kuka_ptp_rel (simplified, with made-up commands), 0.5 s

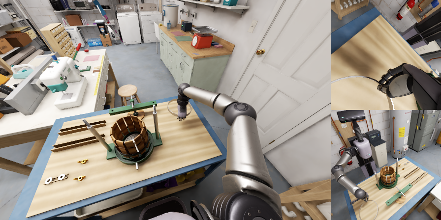R joints 95 43 69 67 -69 -84 -145, 548 -251 932, 39 -6 -92, -88 26 -39, 0, tips 13 33 104, 19 41 102, 2 44 102, -8 34 55. Torso joints 825. Base. Head -16 47. Camera 128 -24 1498, 65 -18 -74, -27 -96 0

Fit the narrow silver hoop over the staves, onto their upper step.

PTP_REL {A1 -0.26, A2 -0.14, A3 1.03, A4 -2.64, A5 2.88, A6 -1.80, A7 -2.26}
GRIP(0.1)
SET_middle({middle_x 0.6, middle_y -1.8, middle_z -0.6})
